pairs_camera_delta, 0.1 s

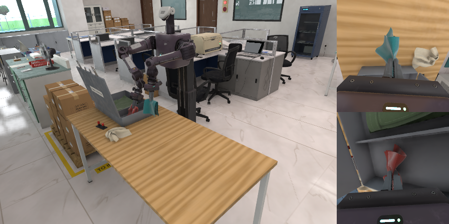R -299 -43 1866, -31 94 13, 70 13 70, 3. L -131 -96 1656, -7 94 34, -76 17 -63, 3. Base. Camera 1674, -5 -89 -44

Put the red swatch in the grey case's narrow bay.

R: position x=+17 y=+0 z=+16 rotation rx=+0.2 ry=+0.1 rz=-0.3 grip=-3 | L: position x=+0 y=+0 z=+0 grip=+3 | base forward=+0 left=+0 turn_left=+0.0
